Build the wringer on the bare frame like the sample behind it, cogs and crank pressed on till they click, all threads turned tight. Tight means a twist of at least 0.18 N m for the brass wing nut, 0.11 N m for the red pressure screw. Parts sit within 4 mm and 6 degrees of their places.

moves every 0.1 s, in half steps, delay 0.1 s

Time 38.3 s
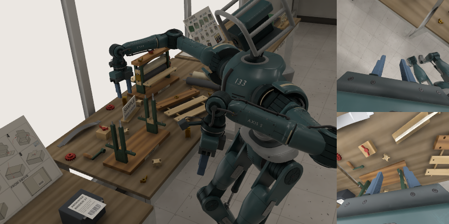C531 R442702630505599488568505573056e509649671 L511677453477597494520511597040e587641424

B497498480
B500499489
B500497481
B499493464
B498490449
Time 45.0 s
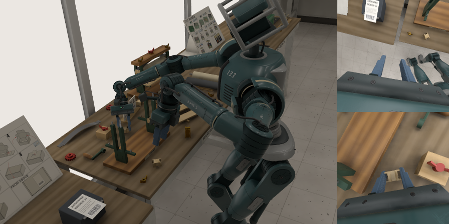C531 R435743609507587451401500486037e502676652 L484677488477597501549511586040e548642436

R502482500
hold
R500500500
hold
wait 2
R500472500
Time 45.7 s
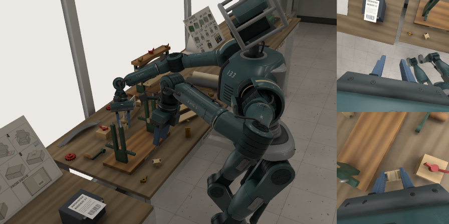C531 R435741609507587451401500486037e503675653 L484677488477597501549511586040e548642436

R500440500
R500408500
R502386500
R502374498
R504376499500502500500
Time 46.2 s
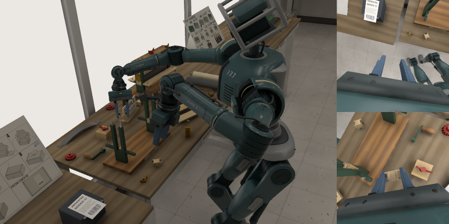C531 R435718609506587451401500487037e503663658 L483677488477597501549511586040e548642436

R509380494502508498500
R519392486507520495500
R539428471512540492500e524444533
R557464459516560491500
R567490452518572491500e534448535
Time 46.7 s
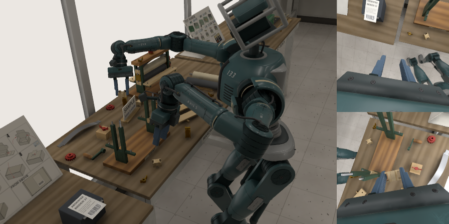C531 R441692604498590457401503510037e509648666 L483677488477597501549511586040e548641436

R572500449520576492500
R574504448516578493500
R572504449511578498500
R569502451510578502500
R569502451507578506500
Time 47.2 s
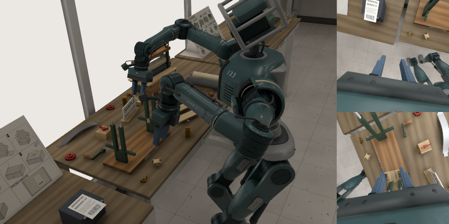C531 R461691591477595479431500573037e512634665 L484677488477597501549511586040e548642436

R569502451504580509500
R569500451502580513500
R569500451499578516500e490442410
R571502451496576520500e493444396
R566512454496572522500
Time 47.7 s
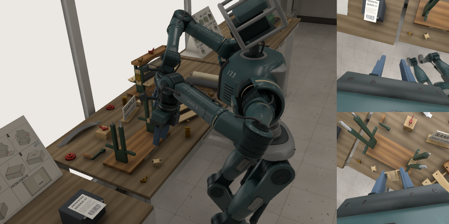C531 R478691578461592501491495599037e510621649 L483677488477597501549511586040e548642436

R550546465496558518500
R533584476498540512500
R517610489497520505500
R505622497497508504500
R500624500
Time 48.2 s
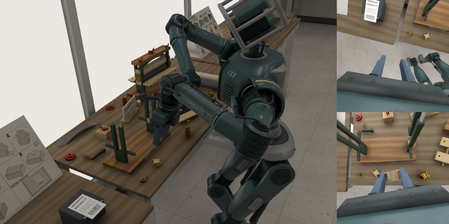C531 R490708569453586518536500593037e504622623 L484677488477597501549511586040e548642436

R498616500e475568460
R500594502
R500566502
R500538500
R500518500500498500500
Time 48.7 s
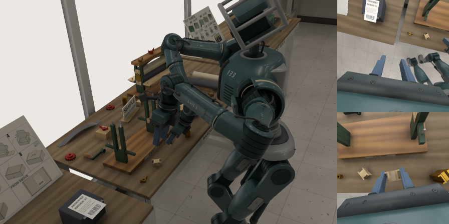C531 R490737570453586518537500593037e498640613 L483677488477597501549511586040e548641436

hold
hold
hold
hold
R500524500e493530505
R500546502e488558510
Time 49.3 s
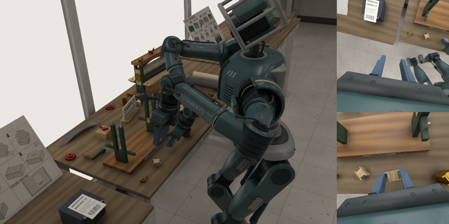C531 R491740569453586518536501593037e497644614 L484677488477597501549511586040e548641436

R500546502500500498500e489560512
R500534500e493552515
R502522500e496534509
R500514500
hold
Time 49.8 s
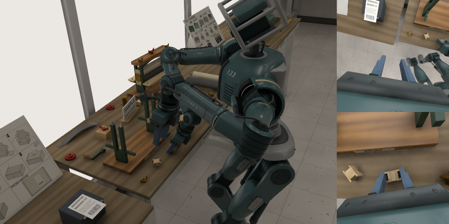C531 R491748570453587518536501593037e495655616 L484677488476597501549511586040e548641436

hold
R500508500
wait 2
R500504500
R500500500500500500519
hold
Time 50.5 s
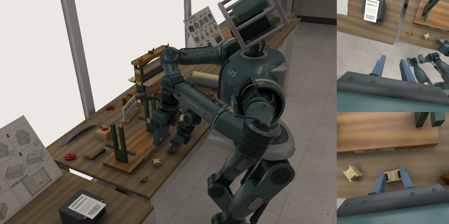C531 R491748570453587517536501593041e495655616 L483677488477597501549511586040e548641436

hold
R500498500
R500494500
R500474500
R500456500
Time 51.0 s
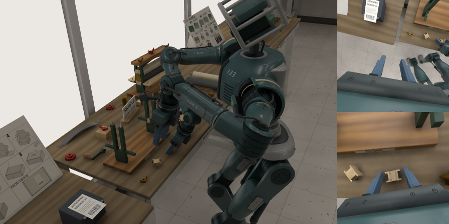C531 R491746570453587517536501593056e495653617 L483677488477597501549511586040e548641436

R500450500
R500452502
R498450508
R497440516498502500500
R497418524496500499500e516436550
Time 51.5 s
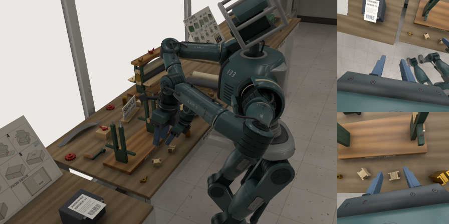C531 R490731571453587517536501593056e496643623 L483677488477597501549511586040e548641436

R494394531496500499500e526422564
R495384534496500499500e534424574
R493384533494500501500e539432577
R493380533494500501500e548436577
R493382535496500499500
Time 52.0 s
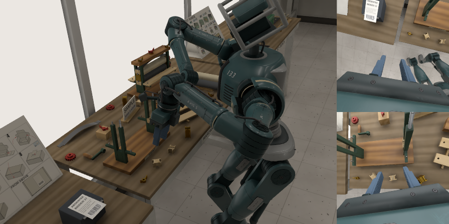C531 R488700581453587512536506593056e506623643 L483677488477597501549511586040e548641436

R492384539496500499500
R486394548494500501500
R471422572491500502500
R460458596493498503500
R467486612495498495500e564542605
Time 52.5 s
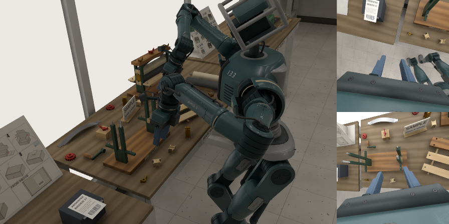C531 R482676598451587507535512593056e521621668 L484677488477597501549511586040e548642436

R482498621497498485500e572548598
R500500620497498477500e573550584
R516502624498500471500
R524502623497500475500
R527502616496498481500
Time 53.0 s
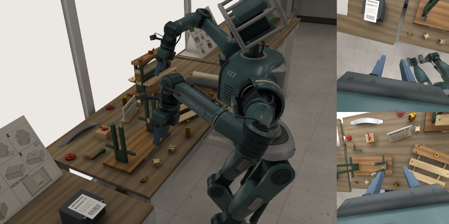C531 R482676632470595503536508593056e542635691 L483677488477597501549511586040e548642436

R522502590497498487500
R517500565498500491500
R509500537
R504500519
hold
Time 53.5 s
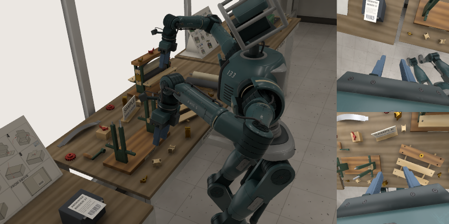C531 R487676648477597501536508593056e552643697 L484677488477597501549511586040e548642436

R500500500500500500500
hold
hold
L501504506502490498508
L502510513507480495500
L502516519510468492500
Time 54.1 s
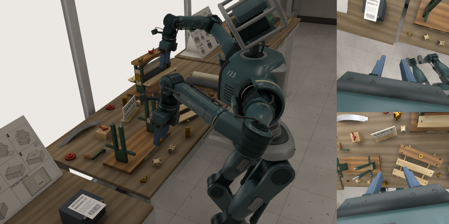C531 R487676648477597501536508593056e552643697 L484678489478598502543508590048e547641437

L505522526514454491500
L505528534519442488500
L506532540522432484500e480490510
L505536544522424482500e480488510
L505536546524422484500e482496509
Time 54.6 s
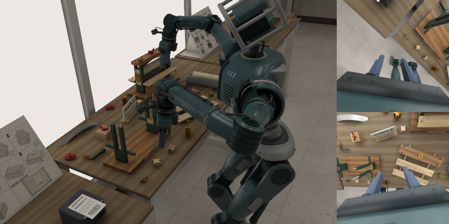C531 R487676648477597501536508593056e552643697 L485686499488599509487490599048e542639439

L507536546524422484500e485504505
L505534546524422482500e487500505
L505536548524420480500
L505534548524420480500
L505536548521420478500
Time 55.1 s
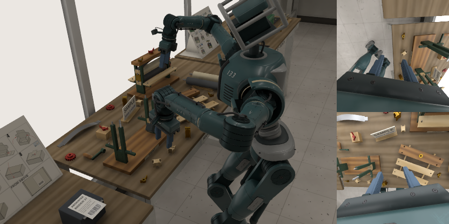C531 R487676648477597501536508593056e552643697 L486696512493597524421480558048e538640441

L505534546518422473500e477496512
L505536546517422469500e474494515
L505536546517424467500e474498515
L505534546515426464500e472500517
L505534546514424462500e470500518
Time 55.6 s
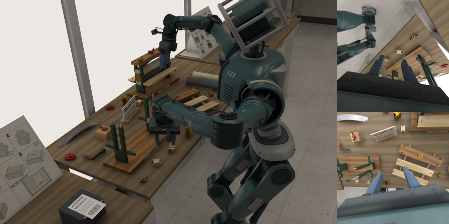C531 R487676648477597501537508593056e552643697 L488704523499594534400501496048e532639444

L505536546512426462500e469500520
L505534546510428459500
L507534544509428457500
L505534544507430456500
L505534546505430454500
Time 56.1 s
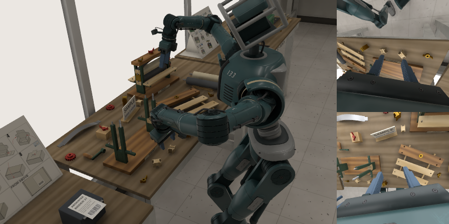C531 R487676648477597501536508593056e552643697 L489715537508588546440542432048e521640452

L505534546504432452500e467520524
L505534546500432449500e463520531
L507534544497434446500e462512537
L507534544495436444500e464516536
L505534544495438446500e470534529
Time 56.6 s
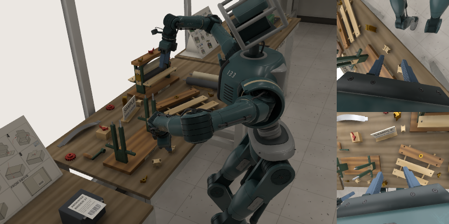C531 R487676648477597501536508593056e552643697 L491725550519582554515552416048e511645461

L505534544495438444500e472534529
L505532544495440444500e474540529
L505532546495440446500e479544524
Re500502500 L505532544494442448500e486548520
L503526537495450454500e486540518
